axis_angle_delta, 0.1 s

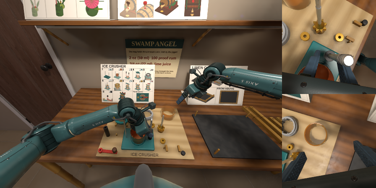R 558 -245 184, 30 18 -94, 49 -87 -1, 105. L 405 -34 101, 12 -45 -88, -97 -26 0, 38. Base. Camera 116 2 552, 80 2 -61, 2 -100 0

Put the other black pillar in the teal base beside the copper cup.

right position: 0.0 0.0 0.0
left position: -0.4 1.4 3.6; rotation: 0.09 0.57 -0.82 0.1
base: 0.0 0.0 0.0
